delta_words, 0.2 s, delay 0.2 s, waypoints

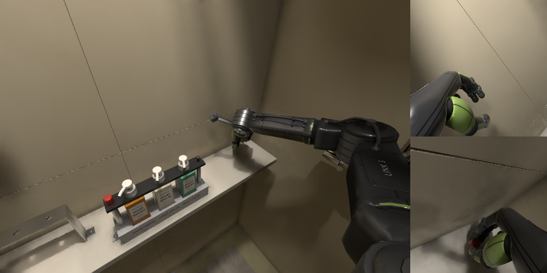R 127 503 596, -7 100 4, 34 -1 94, 12, tips 14 32 124, 24 59 126, 6 59 125, -10 40 63, -21 40 56. L -295 -114 231, -7 97 25, 25 26 -93, 30, tips 15 -24 124, 24 -69 125, 6 -69 125, -10 -41 66, -21 -39 60. Base. Head -27 37. Camera 547, 0 61 80, 100 0 0

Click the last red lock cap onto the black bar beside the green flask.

R left 10 up 40 near 13 ccw 1 close 12t502508498i499495498m500498499r500500497l500500498 L left 1 near 1 tipaway 0 open 1t500501500i500500500r500500500l500500499 B500500500 E501500
